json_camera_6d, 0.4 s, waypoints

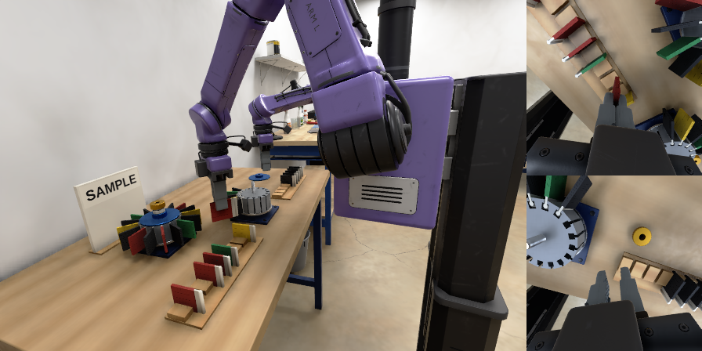R 9 -33 952, 7 96 28, -17 -27 95, 19. L -104 69 633, 7 96 28, -43 -22 87, 5. Base. Camera 1231, -7 -95 -29
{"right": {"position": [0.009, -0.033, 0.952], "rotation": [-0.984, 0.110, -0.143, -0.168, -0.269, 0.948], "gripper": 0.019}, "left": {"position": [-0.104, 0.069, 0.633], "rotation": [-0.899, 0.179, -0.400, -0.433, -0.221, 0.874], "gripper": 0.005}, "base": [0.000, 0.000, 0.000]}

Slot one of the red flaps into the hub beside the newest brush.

{"right": {"position": [0.076, -0.039, 1.065], "rotation": [-0.969, 0.000, 0.248, 0.237, -0.297, 0.925], "gripper": 0.019}, "left": {"position": [-0.074, 0.035, 0.739], "rotation": [-0.511, 0.282, -0.812, -0.857, -0.088, 0.508], "gripper": 0.000}, "base": [0.000, 0.000, 0.000]}
